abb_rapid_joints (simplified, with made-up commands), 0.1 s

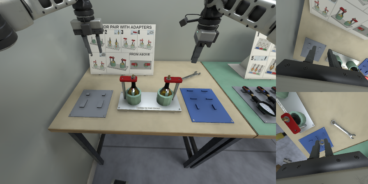R joints 101 16 -90 43 -85 100 -55, 597 -171 195, 0 0 -100, 99 -13 0, 16. L joints 107 29 -100 47 102 -99 -146, 586 284 212, 0 0 -100, 29 -96 0, 39. Torso joints 344. Base. Head 8 44. Camera 121 12 421, 71 10 -70, 14 -99 0
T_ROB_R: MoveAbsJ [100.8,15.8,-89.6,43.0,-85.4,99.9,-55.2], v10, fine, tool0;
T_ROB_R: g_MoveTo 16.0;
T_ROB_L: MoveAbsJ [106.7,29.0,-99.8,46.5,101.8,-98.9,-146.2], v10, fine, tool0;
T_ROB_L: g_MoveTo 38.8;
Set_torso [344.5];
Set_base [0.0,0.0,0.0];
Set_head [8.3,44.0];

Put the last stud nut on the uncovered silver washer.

T_ROB_R: MoveAbsJ [102.3,13.8,-88.5,42.2,-85.2,101.8,-78.7], v200, fine, tool0;
T_ROB_R: g_MoveTo 0.1;
T_ROB_L: MoveAbsJ [106.7,29.0,-99.8,46.5,101.9,-98.9,-146.2], v10, fine, tool0;
Set_base [-0.1,0.0,0.0];
Set_head [8.1,44.0];
